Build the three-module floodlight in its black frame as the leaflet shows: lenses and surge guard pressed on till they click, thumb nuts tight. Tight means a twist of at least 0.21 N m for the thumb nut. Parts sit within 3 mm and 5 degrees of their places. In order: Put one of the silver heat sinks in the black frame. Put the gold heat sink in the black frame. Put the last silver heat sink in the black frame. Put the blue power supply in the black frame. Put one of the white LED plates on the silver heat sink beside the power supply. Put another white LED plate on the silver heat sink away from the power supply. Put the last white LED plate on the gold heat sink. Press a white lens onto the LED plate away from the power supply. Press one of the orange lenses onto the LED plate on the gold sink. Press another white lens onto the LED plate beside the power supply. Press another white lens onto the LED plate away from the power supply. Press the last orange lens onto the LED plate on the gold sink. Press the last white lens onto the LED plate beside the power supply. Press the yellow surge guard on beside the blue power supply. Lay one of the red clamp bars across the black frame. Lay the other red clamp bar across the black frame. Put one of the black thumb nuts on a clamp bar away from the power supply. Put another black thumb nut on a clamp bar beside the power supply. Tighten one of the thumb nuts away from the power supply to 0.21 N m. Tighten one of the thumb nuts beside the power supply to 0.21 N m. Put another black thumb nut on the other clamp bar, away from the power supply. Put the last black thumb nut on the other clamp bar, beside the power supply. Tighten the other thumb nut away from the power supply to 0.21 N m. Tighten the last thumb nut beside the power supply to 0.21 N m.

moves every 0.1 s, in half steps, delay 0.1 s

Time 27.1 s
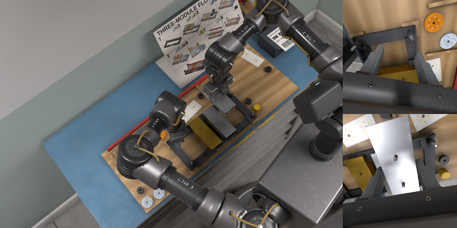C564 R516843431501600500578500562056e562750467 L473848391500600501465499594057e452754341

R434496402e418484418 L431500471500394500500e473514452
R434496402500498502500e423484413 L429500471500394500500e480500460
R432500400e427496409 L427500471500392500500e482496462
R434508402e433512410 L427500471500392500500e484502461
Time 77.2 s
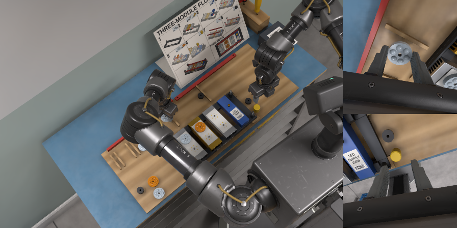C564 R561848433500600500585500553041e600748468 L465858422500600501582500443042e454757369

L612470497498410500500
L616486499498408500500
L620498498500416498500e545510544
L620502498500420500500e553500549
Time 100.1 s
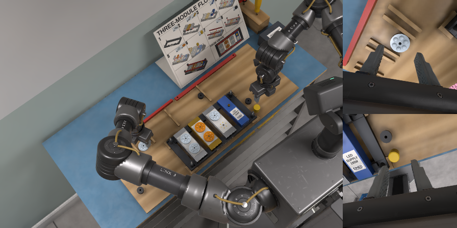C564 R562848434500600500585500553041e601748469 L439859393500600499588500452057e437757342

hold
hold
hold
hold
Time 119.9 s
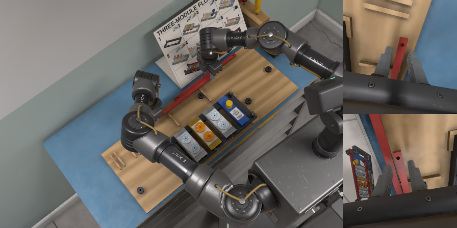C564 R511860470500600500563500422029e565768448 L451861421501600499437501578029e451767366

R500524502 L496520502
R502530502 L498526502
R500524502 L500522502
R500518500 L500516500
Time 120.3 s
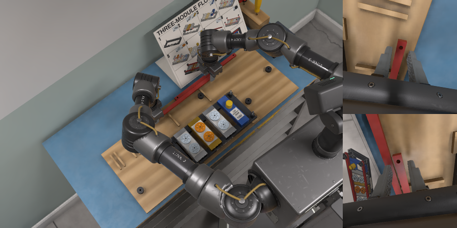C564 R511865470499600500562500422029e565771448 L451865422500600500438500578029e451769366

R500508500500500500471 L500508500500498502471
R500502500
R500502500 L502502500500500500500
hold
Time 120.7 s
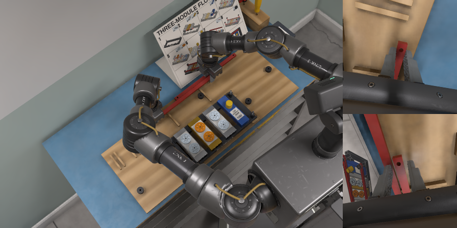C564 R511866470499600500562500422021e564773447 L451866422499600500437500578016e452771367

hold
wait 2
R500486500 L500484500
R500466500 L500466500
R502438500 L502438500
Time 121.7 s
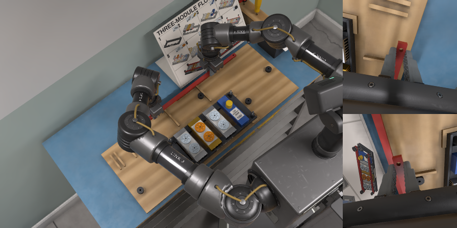C564 R513852469499600501562501422016e569762452 L452852420499600500437499578015e449760364

R557482430e554468537 L559484430e473472454
R555504430e543478528 L555506430500500498500e480484464
R548516441e532494521 L548516441e483498472
R536522456 L536522456e490512485
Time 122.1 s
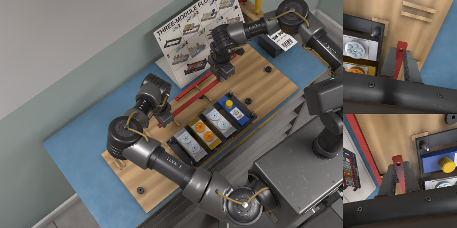C564 R523847456499600501562501422016e580755459 L463847407499600501437499577015e444753355

R523522472 L524520474
R511516485 L511514487
hold
hold
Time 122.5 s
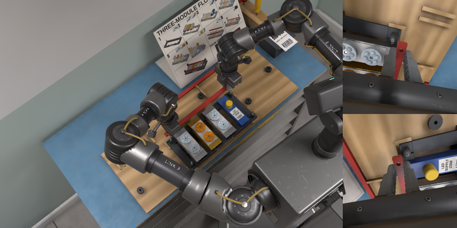C564 R528851449500600500562501422015e583757461 L468851400499600500437500577015e442755353

hold
R507502491 L507504491
R512506483 L513508485
R514512481 L514512483
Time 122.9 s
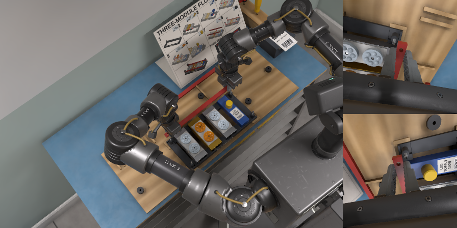C564 R529852448500600500562500422015e583757462 L469852399499600500437500577015e442756352

R509514487 L511514487
R505520491 L505520491
R502524498498500500500 L502524498
R500526500 L500526500
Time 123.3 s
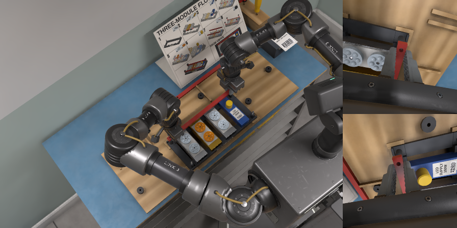C564 R531855445500600500562500422015e583759462 L471855397499600500437500577015e441758352

R500524500 L500524500
L500516500
L500506500
R500502500
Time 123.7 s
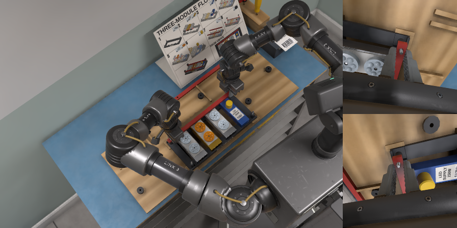C564 R531859446500600500562500422016e583762462 L470859397500600500437500578015e441761352

hold
hold
R500500500500500500510 L500500500500500500510
R500498500
hold
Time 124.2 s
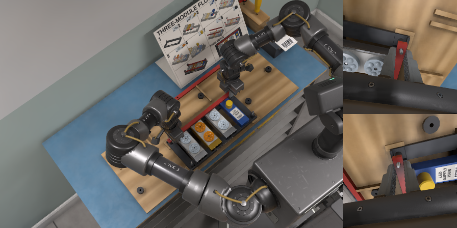C564 R531859445500600500563500422024e583762462 L470859397499600500437500578023e441761352

R500496500 L500496500
R502482500 L502480502
R502464504 L503460508
R504446518 L505440530
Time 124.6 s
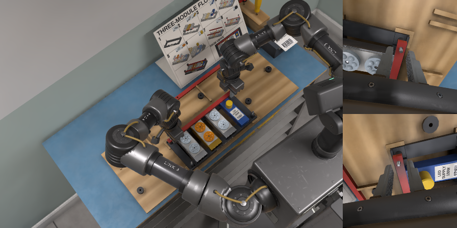C564 R531857446500600500562500422025e583762462 L471857397499600500437500578025e441760352

R506440540500500500504 L507434556500500500504e526454536
R509458571 L513442587e542460560
R514484599 L514462605e553472573
R515500611 L515482615
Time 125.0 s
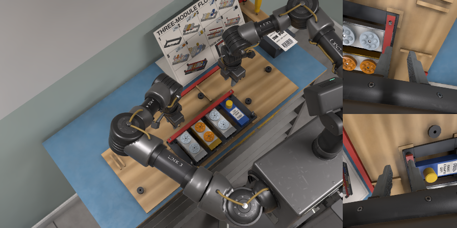C564 R532847455500600500562500422029e587754464 L472845410499600500437499578029e446752358

R515500615e515494507 L514494617
R515502613 L515506615
R515508611 L515514613
R514522605 L514532603502502500500
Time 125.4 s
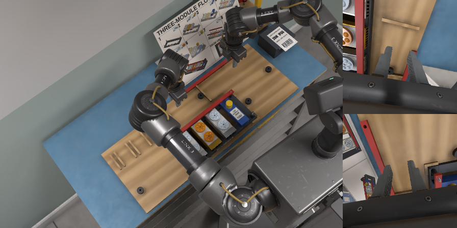C564 R536847479500600500562500422029e591754465 L475844433500600500437500578029e461752376

R512536599 L511552591
R510554577 L506572564
R505566552 L502580536
R502560524 L499570512
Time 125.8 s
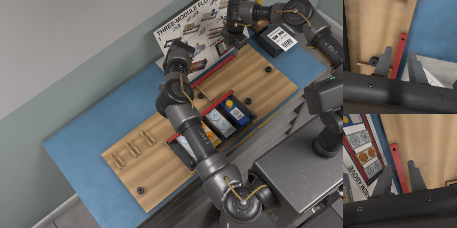C564 R538856497500600499563500422029e586761464 L478855450500600500438500578029e480763390

R501544508 L498552502
R500524500 L500526498
R500510498 L500510498
hold
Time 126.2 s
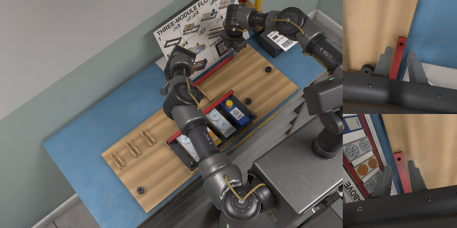C564 R538864499500600500563500422029e583769462 L478864450500600500438500578029e485772392

hold
hold
R498510498 L498510500
R498522498 L498520498498498500500
R498528498 L500526498
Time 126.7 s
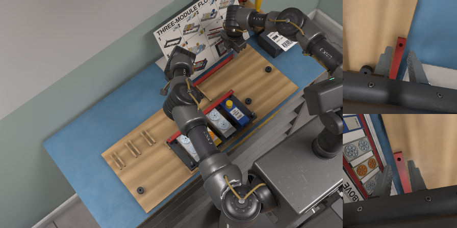C564 R538865499500600500562500422029e583770462 L478865450500600500437500578029e485772392

R500524500 L500524500
R500516500 L500516500
R500508500500500500471 L500508500500500500471
R500502498 L500502500
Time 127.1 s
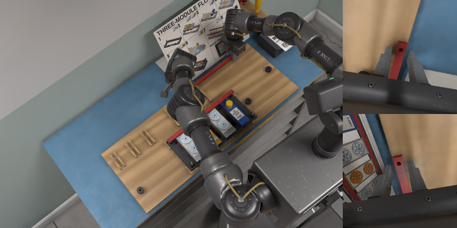C564 R538869499500600500563500422029e581774460 L478869450500600499437500578029e488777393

hold
hold
L500502500
R500500500
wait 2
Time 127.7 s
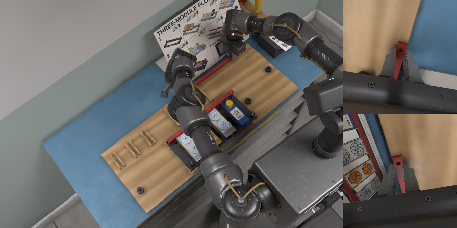C564 R538869499500600500563500422015e581774460 L478869450500600499437500578015e489777393

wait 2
R500482500 L500482500
R500458500 L500460500
R500426500 L500426498
R501408492 L503408490
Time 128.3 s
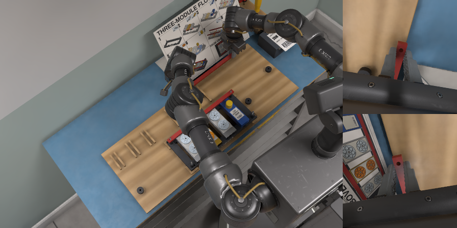C564 R538864499500600500563500422015e582771461 L477865451500600499437500578015e487774393

R505406467500500500500 L505406467e433414468
R510422439 L510424439e410422447
R513454412 L513454410e401444431
R516482398498498500500 L516482396
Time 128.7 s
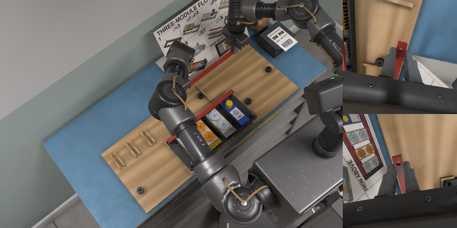C564 R539848491500600501562501422016e590757465 L479848442499600500437499578015e475759387

R517498390 L517498388
R517500390e529492511 L517500390
R517502388e515494505 L519500388500500498500e439476434
R517502388 L519500386e450476439
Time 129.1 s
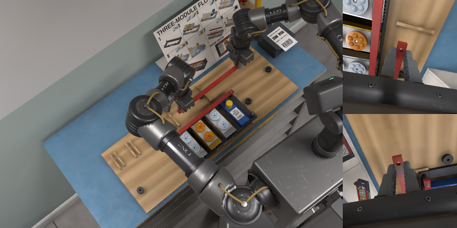C564 R542847469500600501563501422016e598754469 L482847421499600500437499578015e457755373

R517500388 L519500386e454484440
R517500388e481484490 L519502388e458496444
R517502390e470482485 L517502390498500498500e462500445
R517502388e464490483 L517502390e467502447
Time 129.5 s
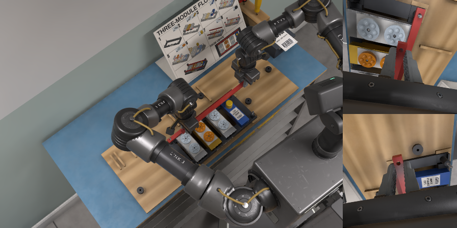C564 R546847447500600501563501422016e597753468 L485847398499600500437499577015e448751361

R516506396e460506484 L516506396e473506454
R515514408e458514482 L515514408e476512462
R509520433 L513520432
R506522457 L508524457
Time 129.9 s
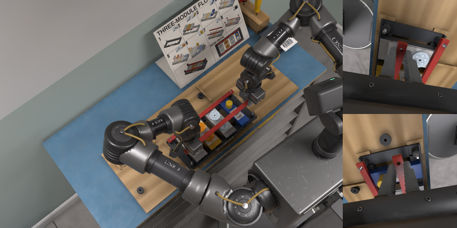C564 R548848427500600501563500422015e589752465 L488848378500600500437499577015e442752352

R504516480 L504516480
hold
hold
hold
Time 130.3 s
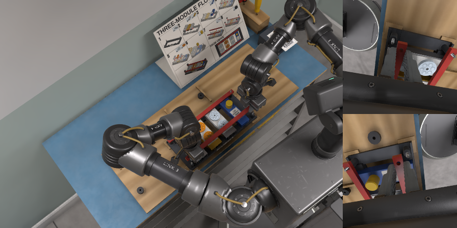C564 R549851423500600500563500422015e586755463 L489851374500600500437500577015e441755350

hold
hold
R505504491 L507504491
R512508483 L512510483
R514512481 L514514481
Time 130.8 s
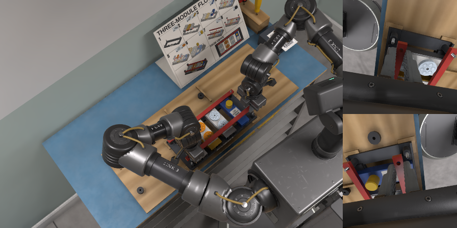C564 R549851423500600500563500422015e586756463 L489851374500600500436500577015e441755350

R509512485 L509514487
R503518492 L505520493
R502522496 L502524498
R502532498 L500526500
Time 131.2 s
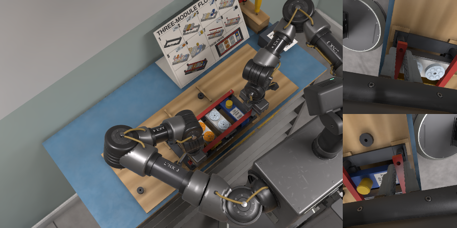C564 R551854420500600501563500422016e584758463 L491854371500600500437500577016e441759351

R502540498 L500526500
R500524502 L500516500
R500506500 L500504500
hold
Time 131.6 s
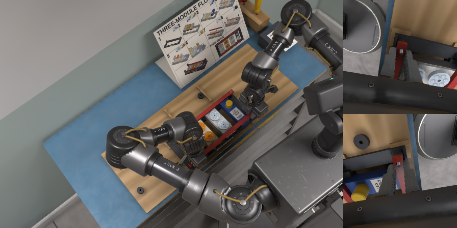C564 R551859420500600499563500422016e585763463 L491859371499600499437500577016e441763352

R500500500
hold
R500500502502500498510 L500502500500500498510
R500498500 L500500500
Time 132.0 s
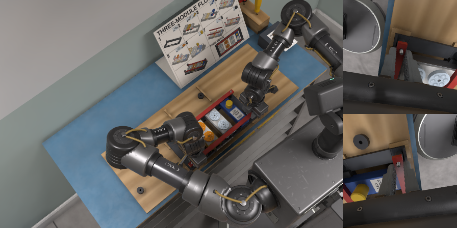C564 R551859420499600500563500422015e585763463 L491859371499600499437500577015e441763352

hold
R500498500500500500500
R500490502 L500490502
R502472504 L500472504
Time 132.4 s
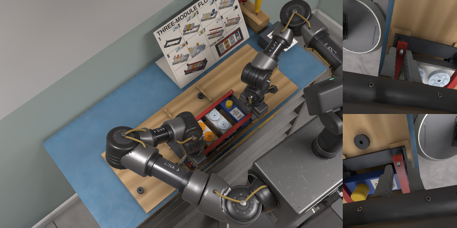C564 R551859420500600500563500422025e584762463 L491859371500600499437500577015e441763352

R508450515500490500500 L502450520
R518434538500476500500 L506434546e516434519
R529436566500450500516 L511434575500500500516
R539452589500420500500e587446530 L516450601
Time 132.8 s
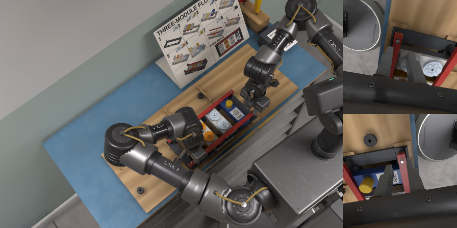C564 R553850423500600500569500427025e589755465 L491850375500600500437500577025e442755353

R544474600500402498500 L515474615500500500500
R542486604500396498500 L514490621
R542496598500396500500 L512498619
R542500596500394500500e580490516 L514500619
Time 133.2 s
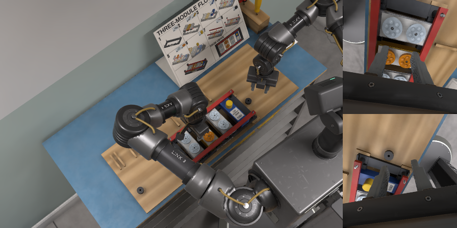C564 R561843442501600500598499480041e607747470 L495843397500600499437501577041e451749364

R544502598500392500500e571492511 L516500619
R544506602500394500500e565492508 L516500619
R544518600500398500500 L514502619502500500500
R540534597502402500500 L512502619
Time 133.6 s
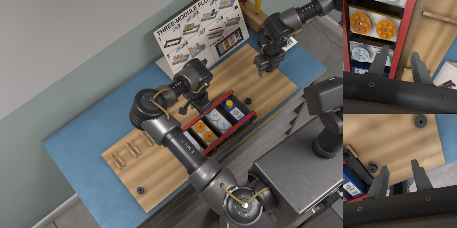C564 R570844462500600500585500552041e622746473 L498843421501600499437501577041e463750377

R532554577502422500500 L511512613
R523570554500458500500 L510532604
R513572527e503558508 L507558576
R505558510502498500500e501554506 L504578542
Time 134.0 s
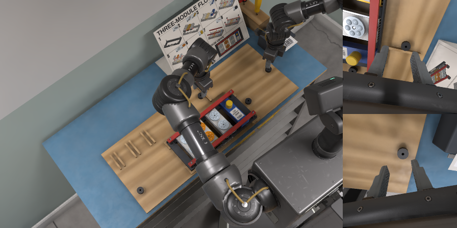C564 R577854478501600500548500588041e628751474 L501846444501600499437501577041e481755390

R500536500 L499580514
R498514498 L496566500
L496540498
L500518498
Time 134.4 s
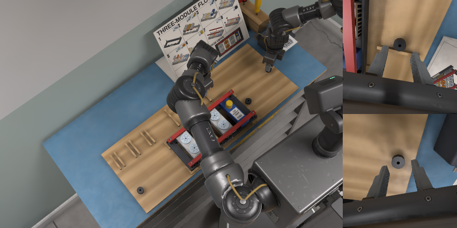C564 R577862480501600500548499588041e628759475 L501860450501600499437501577041e489766394

hold
hold
R500500498 L500500500
R500502498 L500502500
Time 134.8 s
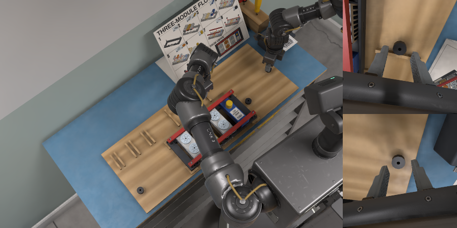C564 R578862480501600501548499588041e628759475 L501862449501600500437501577041e489767394

R498514498 L500514500
R498526498498500502500 L502526500500502502500
R498532496 L500532498
R498530498 L500528500
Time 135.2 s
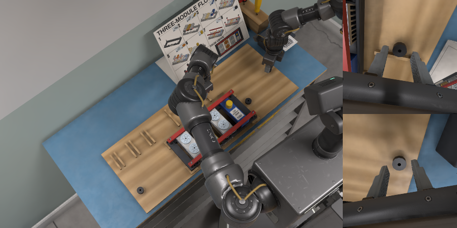C564 R577864479501600500548499588041e627761475 L501864449501600500437500577041e490769395

R498520498 L498518498
R500510498500500500460 L500508500502500500460
R500504498 L500504500
R500502500
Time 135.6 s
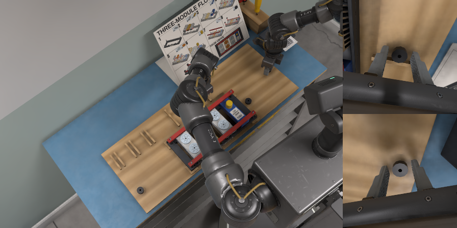C564 R577869479500600500548500588041e627764475 L501869449500600500437500578041e491772395

hold
hold
hold
hold
L500482500
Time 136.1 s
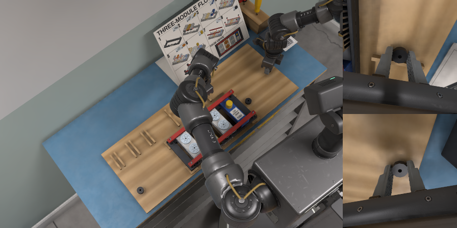C564 R577869479500600500548500588027e627764475 L501869449500600501437499578027e491773395

L498458498e488460499
L495426494
L490410481498496498500
L474412456498478498500
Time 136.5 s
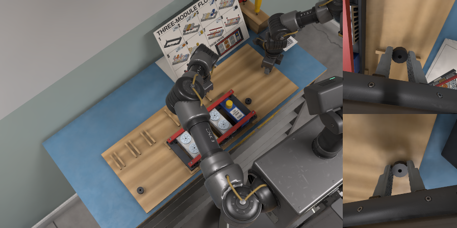C564 R577869479500600500548501588027e627764475 L501859449500600501437499578027e488766394

L455430430498456498500
L441454411500438500500
L436476400498430500500e398474424
L436490398498426498500e410478422
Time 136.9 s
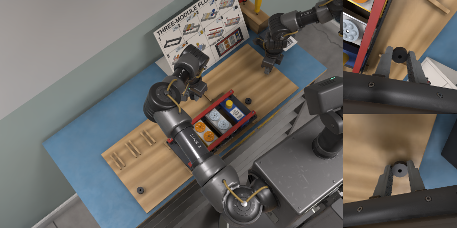C564 R577869479500600500548500588027e627764475 L492847435500600501416499554027e471756384

L436498396498422498500e413488416
L436500396498428498500
L436504396498438500500
L438508402498442500500e439494416
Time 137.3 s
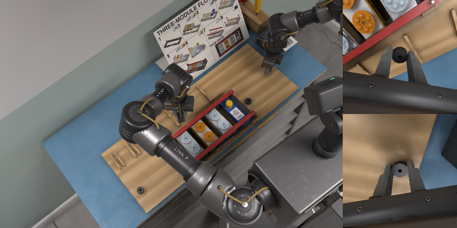C564 R577869479500600500548500588027e627764475 L479846414500600500400500506027e453753367

L445516411498442500500e452492424
L462520437498454500500
L478522462500470500500
L490514485500486500500
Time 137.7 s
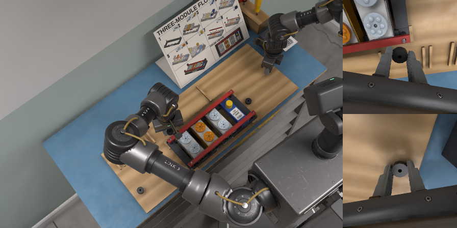C564 R577869479500600500548500588027e627764475 L469849398500600500404500471027e442753352

L497506494
hold
L500500500
hold
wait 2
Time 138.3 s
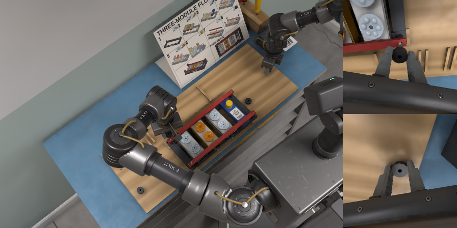C564 R577869479500600500548500588027e627764475 L468851397500600500405500467027e441755350

R500482500 L503508494
R498460498 L507514487
R489432491 L507518487
R476418482500492500500 L503516494
R459426472500458498500e467444493 L502516498
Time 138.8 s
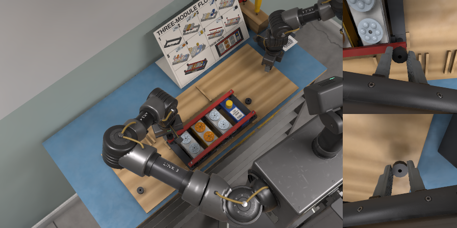C564 R576862478499600500548501588027e628760475 L469853396500600500405500467027e440757349

R444448463500420498500e443450490 L500514500
R435470456500398498500e430460487 L500510500
R433482454500394500500e426470483
R433490452500396500500
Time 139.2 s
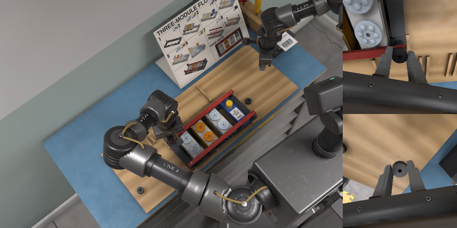C564 R566850472500600500503500600027e618750473 L469855395500600500405500467027e440758350

R429494451498398502500
R420498446498402500500
R416500444500408500500
R416502442500406502500
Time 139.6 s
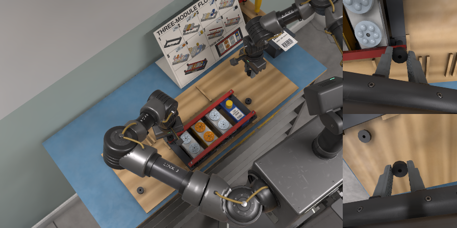C564 R551849462500600499436501577027e602746469 L469855395500600500405500467027e440758350

R422502445500402502500
R440504458500406500500
R459506474500418500500e449486467
R479504486500448500500e472490481
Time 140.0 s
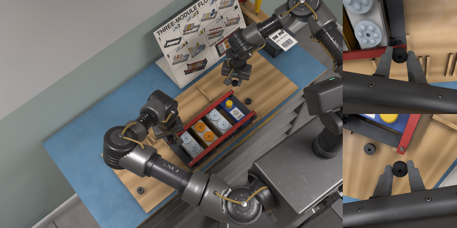C564 R536850451500600500402500521027e586745461 L469855395500600500405500467027e440758350

Re491494493
hold
hold
hold
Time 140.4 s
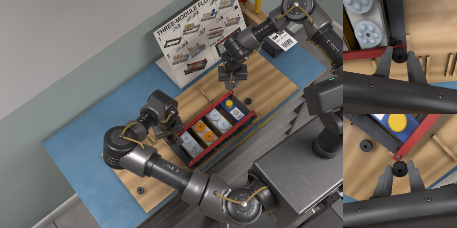C564 R533850449500600500400500498027e582744458 L469855395500600500405500467027e440758350

R500500500
hold
R500504496
R501512488
R500516484500498500500
